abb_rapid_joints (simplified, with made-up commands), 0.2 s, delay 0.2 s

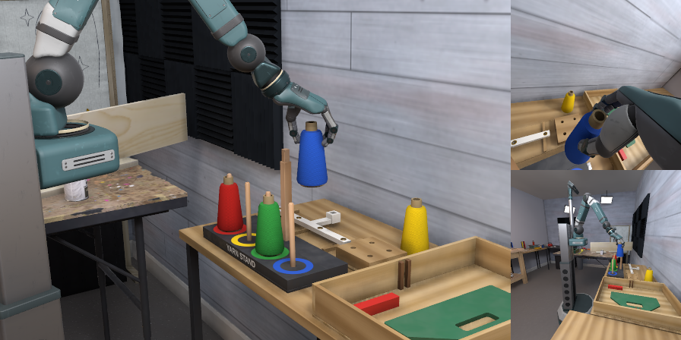R joints 38 20 126 -7 31, 489 -292 308, 30 16 -94, 47 -88 1, 44, tips 15 16 124, 24 73 126, 6 76 126. Torso joints 800. Base. Camera -571 -1180 612, 68 68 -26, 70 -71 -3
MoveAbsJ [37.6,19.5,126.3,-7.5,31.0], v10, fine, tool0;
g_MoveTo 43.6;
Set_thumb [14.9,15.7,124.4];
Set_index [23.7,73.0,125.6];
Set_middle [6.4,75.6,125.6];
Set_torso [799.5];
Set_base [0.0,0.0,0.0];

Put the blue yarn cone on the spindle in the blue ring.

MoveAbsJ [41.6,16.2,135.6,-13.0,30.8], v200, fine, tool0;
g_MoveTo 28.9;
Set_thumb [15.5,28.5,122.6];
Set_index [23.0,67.0,124.1];
Set_middle [6.4,68.0,123.4];
